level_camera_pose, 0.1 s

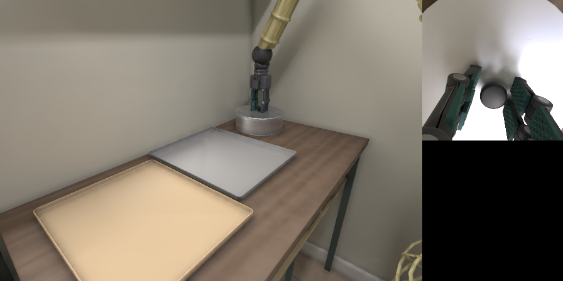R 221 305 1092, 2 100 1, 75 -1 -66, 40. Base. Camera 408, -1 40 92, 100 1 0
R555576523502600501575499434040 B500500500

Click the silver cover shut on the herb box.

R555573523502600501575499434040
